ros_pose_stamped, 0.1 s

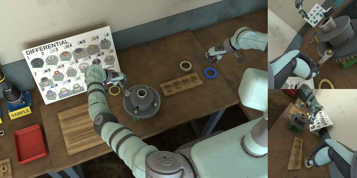R 473 -230 203, 0 0 -100, 58 82 0, 0, tips 12 30 105, 13 48 106, 5 37 63. L 587 183 90, 2 -11 -99, -18 98 -11, 10, tips 13 -28 104, 17 -50 105, 3 -51 105. Base. Camera -87 366 1180, 49 -18 -85, -37 -93 -1
right_pose: {position: {x: 0.4734, y: -0.2301, z: 0.2032}, orientation: {x: 0.303, y: 0.953, z: 0.001, w: 0.001}}
right_gripper: {position: 0.0000}
right_thumb: {thumb_x: 0.0125, thumb_y: 0.0301, thumb_z: 0.1047}
right_index: {index_x: 0.0133, index_y: 0.0480, index_z: 0.1055}
right_middle: {middle_x: 0.0049, middle_y: 0.0370, middle_z: 0.0626}
left_pose: {position: {x: 0.5865, y: 0.1832, z: 0.0901}, orientation: {x: -0.091, y: 0.994, z: -0.054, w: 0.003}}
left_gripper: {position: 0.0099}
left_thumb: {thumb_x: 0.0127, thumb_y: -0.0279, thumb_z: 0.1040}
left_index: {index_x: 0.0173, index_y: -0.0500, index_z: 0.1053}
left_middle: {middle_x: 0.0033, middle_y: -0.0507, middle_z: 0.1051}
base: {forward: 0.0000, left: 0.0000, turn_left: 0.000}

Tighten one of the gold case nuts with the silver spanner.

right_pose: {position: {x: 0.4732, y: -0.2297, z: 0.2033}, orientation: {x: 0.303, y: 0.953, z: 0.001, w: 0.001}}
right_thumb: {thumb_x: 0.0128, thumb_y: 0.0306, thumb_z: 0.1042}
right_index: {index_x: 0.0131, index_y: 0.0478, index_z: 0.1054}
right_middle: {middle_x: 0.0049, middle_y: 0.0369, middle_z: 0.0631}
left_pose: {position: {x: 0.5865, y: 0.1839, z: 0.0902}, orientation: {x: -0.092, y: 0.994, z: -0.053, w: 0.003}}
left_gripper: {position: 0.0000}
left_thumb: {thumb_x: 0.0132, thumb_y: -0.0348, thumb_z: 0.1020}
left_index: {index_x: 0.0170, index_y: -0.0445, index_z: 0.1033}
left_middle: {middle_x: 0.0034, middle_y: -0.0483, middle_z: 0.1041}
base: {forward: 0.0000, left: 0.0001, turn_left: 0.000}
